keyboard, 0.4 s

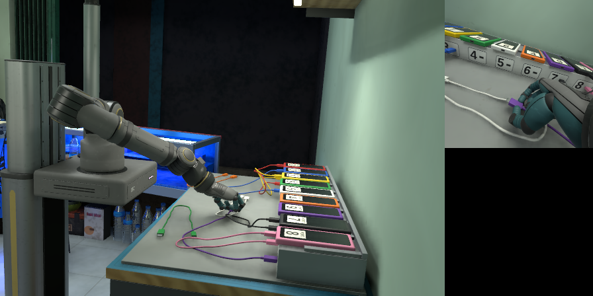R 48 379 1135, 24 87 44, 92 -5 -39, 0, tips 15 33 90, 15 54 91, 6 37 58. Base. Camera 1250, 1 17 99, 100 -6 0

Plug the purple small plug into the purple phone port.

> r12 middle 0 0 -2
